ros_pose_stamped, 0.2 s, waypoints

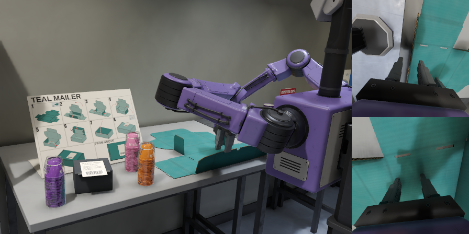R 525 -92 815, 0 0 -100, -100 7 0, 51. L 388 62 903, 13 -1 -99, 99 -11 14, 40. Base. Camera -429 1008 1347, 73 -63 -26, -64 -77 5
right_pose: {position: {x: 0.5249, y: -0.0920, z: 0.8150}, orientation: {x: -0.683, y: 0.731, z: 0.000, w: 0.000}}
right_gripper: {position: 0.0509}
left_pose: {position: {x: 0.3882, y: 0.0619, z: 0.9029}, orientation: {x: 0.742, y: 0.667, z: 0.046, w: 0.050}}
left_gripper: {position: 0.0397}
base: {forward: 0.0000, left: 0.0000, turn_left: 0.000}

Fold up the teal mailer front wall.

right_pose: {position: {x: 0.5187, y: -0.1001, z: 0.8434}, orientation: {x: -0.683, y: 0.731, z: -0.007, w: 0.004}}
right_gripper: {position: 0.0514}
left_pose: {position: {x: 0.3949, y: 0.1211, z: 0.9065}, orientation: {x: 0.731, y: 0.681, z: 0.038, w: 0.038}}
left_gripper: {position: 0.0556}
base: {forward: -0.0001, left: 0.0000, turn_left: 0.000}
